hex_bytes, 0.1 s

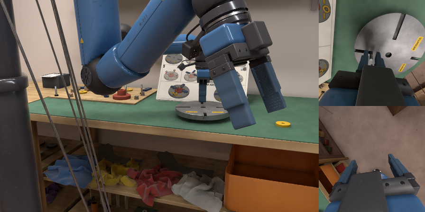R 141 113 393, 33 89 -31, -68 0 -73, 94. L 174 280 1157, 0 100 0, -11 0 -99, 22. Base. Camera 337, 0 26 97, 100 1 0

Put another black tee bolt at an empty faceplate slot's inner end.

8008008008008008000007F57FC7807FF7FF7E4B84800800800
